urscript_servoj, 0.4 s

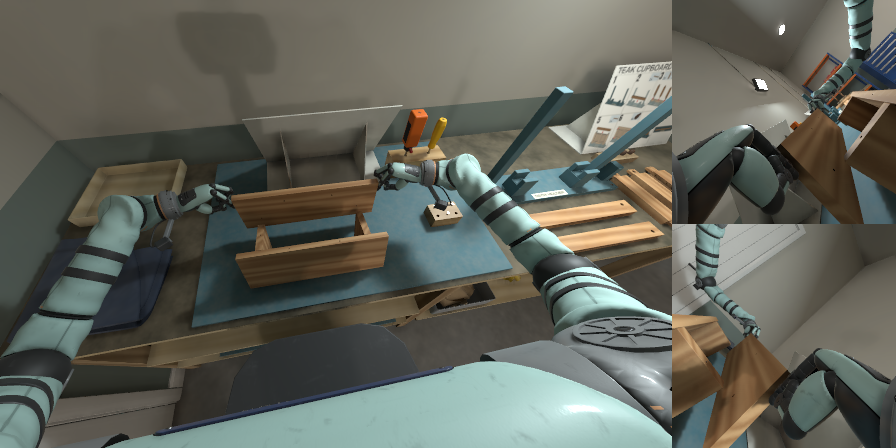R joints 26 48 -18 87 145 -66 -60, 496 -196 156, 21 65 -73, 22 69 69, 0, tips 18 36 68, 16 31 101, 5 37 62. L joints 25 42 -15 90 135 -65 -55, 496 169 156, 22 -65 -73, -23 69 -68, 0, tips 18 -36 68, 16 -32 101, 5 -36 63. Torso joints 298. Base. Head -10 52. Camera 104 -13 595, 55 -11 -83, -17 -98 1
servoj([0.4456, 0.8381, -0.3202, 1.5251, 2.5253, -1.1439, -1.0550]) # right
rq_move(255) # right
set_thumb([0.018, 0.036, 0.068]) # right
set_index([0.016, 0.031, 0.101]) # right
set_middle([0.005, 0.037, 0.062]) # right
servoj([0.4313, 0.7412, -0.2676, 1.5774, 2.3596, -1.1322, -0.9521]) # left
rq_move(255) # left
set_thumb([0.018, -0.036, 0.068]) # left
set_index([0.016, -0.032, 0.101]) # left
set_middle([0.005, -0.036, 0.063]) # left
set_torso([0.298])
set_base([0.000, 0.000, 0.0000])
set_head([-0.1759, 0.9081])

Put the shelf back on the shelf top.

servoj([0.4113, 0.9163, -0.2865, 1.6981, 2.5032, -1.0671, -0.9541]) # right
set_thumb([0.018, 0.037, 0.068]) # right
set_index([0.011, 0.064, 0.108]) # right
servoj([0.4071, 0.8125, -0.2475, 1.7442, 2.3320, -1.0624, -0.8363]) # left
set_thumb([0.018, -0.037, 0.068]) # left
set_index([0.011, -0.063, 0.107]) # left
set_head([-0.1732, 0.9071])
